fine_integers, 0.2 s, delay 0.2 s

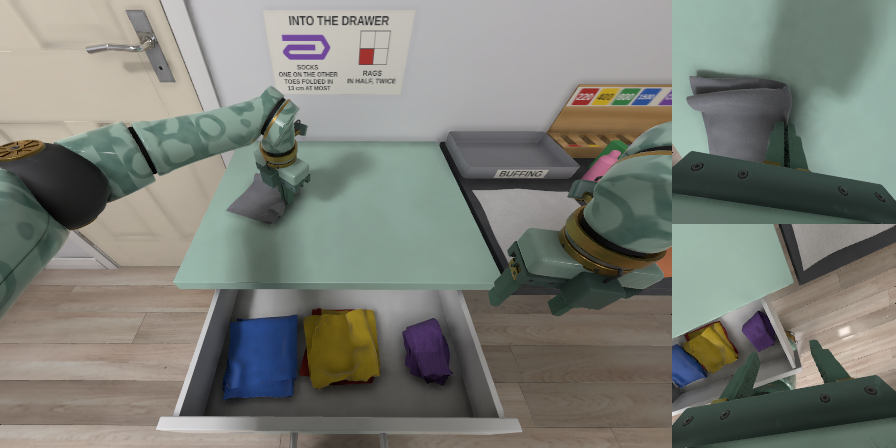R 380 -264 859, 0 0 -100, -18 -98 0, 69. L 672 114 782, 13 5 -99, -60 -79 -11, 3. Base. Head 0 49. Camera 228 0 1192, 66 0 -75, 0 -100 0
37999,-26380,85855,31258,-2774,-48,6918,67231,11364,78221,-28931,9721,-1651,289,0,0,0,-13,8503

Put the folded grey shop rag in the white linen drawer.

38001,-26397,85843,31264,-2799,-41,6918,64409,10163,78208,-27670,13177,-1417,593,10,-1,1,-13,8494
